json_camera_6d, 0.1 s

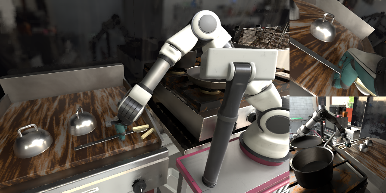R -114 183 726, -2 89 45, -43 -41 80, 15, tips 17 26 107, 17 68 108, 6 43 74, -10 40 66. Camera 497, -1 -89 -46
{"arm": {"position": [-0.114, 0.183, 0.726], "rotation": [-0.904, 0.176, -0.389, -0.426, -0.414, 0.805], "gripper": 0.015, "thumb": [0.017, 0.026, 0.107], "index": [0.017, 0.068, 0.108], "middle": [0.006, 0.043, 0.074], "ring": [-0.010, 0.040, 0.066]}}

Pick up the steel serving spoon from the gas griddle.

{"arm": {"position": [-0.115, 0.185, 0.726], "rotation": [-0.904, 0.176, -0.389, -0.426, -0.413, 0.805], "gripper": 0.015, "thumb": [0.017, 0.025, 0.107], "index": [0.017, 0.069, 0.108], "middle": [0.006, 0.043, 0.074], "ring": [-0.010, 0.040, 0.065]}}
